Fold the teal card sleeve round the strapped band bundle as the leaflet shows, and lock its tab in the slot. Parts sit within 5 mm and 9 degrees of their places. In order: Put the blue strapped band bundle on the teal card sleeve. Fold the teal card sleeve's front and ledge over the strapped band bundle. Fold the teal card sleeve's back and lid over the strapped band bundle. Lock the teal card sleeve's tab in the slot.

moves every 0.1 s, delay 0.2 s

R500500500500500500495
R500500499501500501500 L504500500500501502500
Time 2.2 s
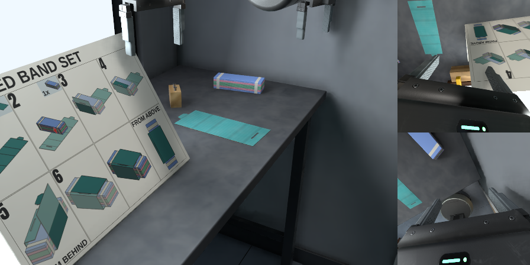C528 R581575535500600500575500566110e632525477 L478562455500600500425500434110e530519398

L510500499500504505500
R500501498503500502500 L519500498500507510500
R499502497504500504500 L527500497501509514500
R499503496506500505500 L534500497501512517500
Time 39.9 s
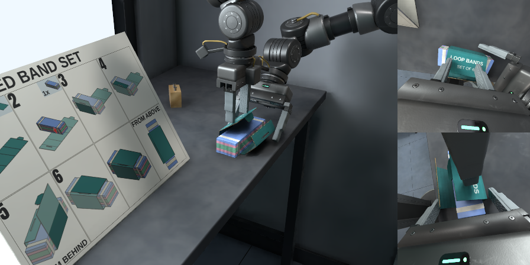C528 R532618467463574445417500556110e616549496 L522604462500600500556500583053e481506427

R499499501500500500466
hold
hold
hold
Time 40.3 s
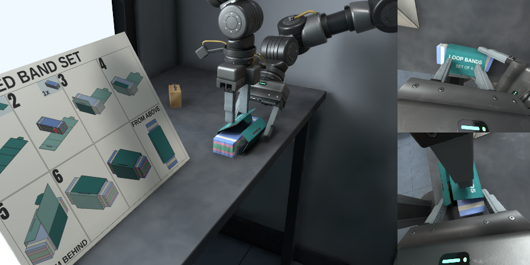C528 R530617468463574445417500556073e615549497 L522604462500600500556500583054e481506427

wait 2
L500502500
L500504500
L500507500
L500507500
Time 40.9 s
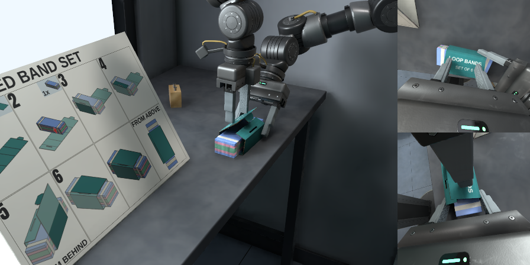C528 R530617468463574445417500556068e615549497 L522604462500600500556500583054e481506427

L500506500
L500505500
L500504500
hold
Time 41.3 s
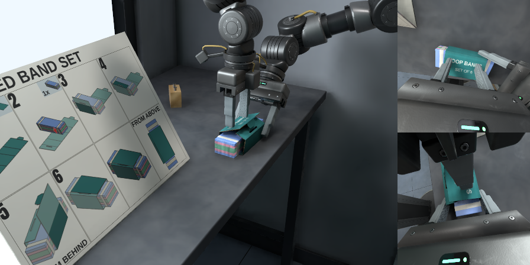C528 R530617468463575445417500556068e615549497 L522607462500600500556500583053e482508427

R499500500 L500502500
R498500501
R497500501 L501501499
R497500501 L501501499
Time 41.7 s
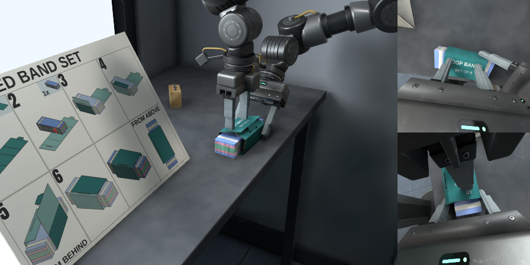C528 R530617468463575445417500556068e615549497 L522608462500600500556500583053e482508427

L501502499
hold
L500502500
L500502500
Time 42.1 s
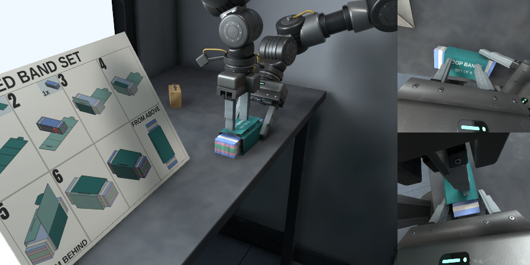C528 R529617469463575445417500556068e613549497 L523609462500600500556500583054e482509427

L500503500
L500503500
L500503500
hold
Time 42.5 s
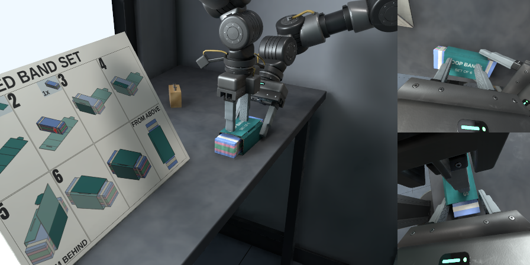C528 R529617469463575445417500556068e613549497 L523609462500600500556500583053e483509427

hold
hold
R500500501500500500540 L500497500
R500500501500500500540 L500492499500500500540
R500500500500500500540 L499485498500500500540
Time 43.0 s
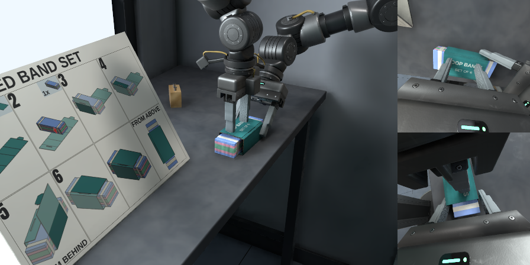C528 R529617469463574445417500556068e613549497 L523610462500600500556500583053e483509427

R501499500500500500533 L499479497500500500540
R504493503500501500500 L499474495500500500540
R507486509500503500500 L499472492500500500540
R511477514500505500500 L500474491500500500526
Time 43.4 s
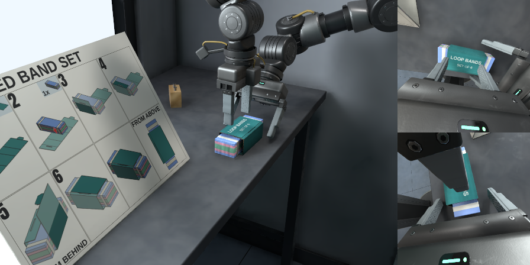C528 R530617469463574445417500556108e614549497 L522603461500600500556500583076e480507427

R514470518500507500500 L500477491
R515470518500507500500 L499481493e492484503
R512475516500506501500e521497515 L499485494e494483505
R509482511499504500500e516495517 L500489496e497486506
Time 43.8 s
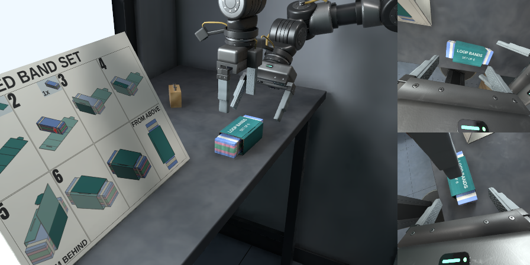C528 R535606475458575448422500563110e622549499 L522592457500600501556499583110e476501426

R505488507499502500500e510495514 L500493497e498489505
R502494503e505497507
hold
R500500499500500500500
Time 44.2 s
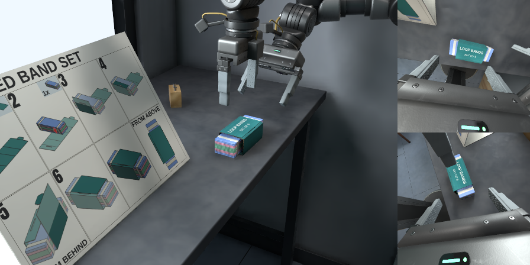C528 R538600480455574450426500567110e629548504 L522588456500600500556500583110e474495428

hold
hold
hold
hold
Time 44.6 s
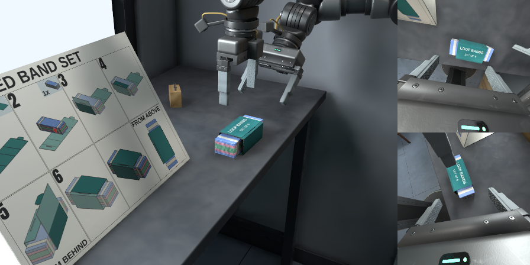C528 R538599479455574450426500567110e629548505 L522588456500600500556500583110e474494428

hold
hold
hold
hold
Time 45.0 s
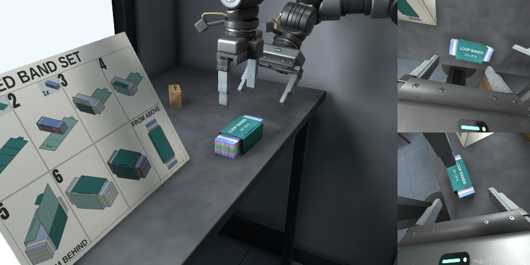C528 R538599479455574450426500567110e629548505 L522588456500600500556500583110e474494428

hold
hold
hold
hold
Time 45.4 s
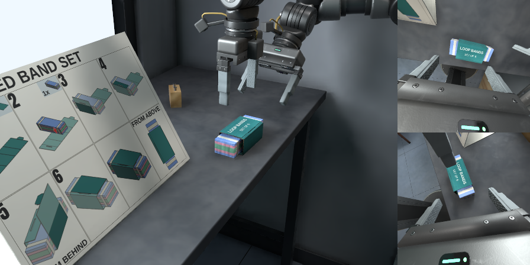C528 R538599479455574450426500567110e629548505 L522588456500600500556500583110e474494428

done
